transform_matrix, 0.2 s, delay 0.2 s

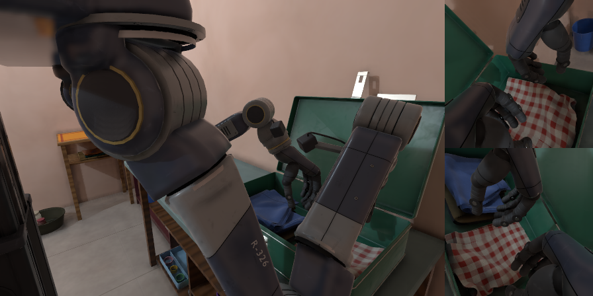R 436 -259 162, -14 -7 -99, 81 56 -16, 20, tips 15 29 124, 21 64 125, 4 65 125, -12 65 122, -28 67 109. L 436 -151 163, -21 -10 -97, -78 61 10, 21, tips 15 -29 124, 21 -65 125, 4 -65 125, -12 -65 121, -27 -67 109. Base. Camera 6 -454 450, 55 79 -28, 81 -58 -3
right matrix: -0.568 0.811 -0.140 0.436 0.823 0.563 -0.074 -0.259 0.019 -0.157 -0.987 0.162; gripper: 0.020; thumb: 0.015 0.029 0.124; index: 0.021 0.064 0.125; middle: 0.004 0.065 0.125; ring: -0.012 0.065 0.122; little: -0.028 0.067 0.109
left matrix: -0.587 -0.782 -0.209 0.436 -0.783 0.614 -0.101 -0.151 0.207 0.105 -0.973 0.163; gripper: 0.021; thumb: 0.015 -0.029 0.124; index: 0.021 -0.065 0.125; middle: 0.004 -0.065 0.125; ring: -0.012 -0.065 0.121; little: -0.027 -0.067 0.109
base: 0.000 0.000 0.000

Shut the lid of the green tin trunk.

right matrix: -0.568 0.811 -0.140 0.436 0.823 0.563 -0.073 -0.259 0.019 -0.156 -0.987 0.173; little: -0.027 0.067 0.109
left matrix: -0.586 -0.782 -0.209 0.437 -0.783 0.614 -0.101 -0.151 0.208 0.105 -0.973 0.173; thumb: 0.015 -0.029 0.125; middle: 0.004 -0.064 0.126
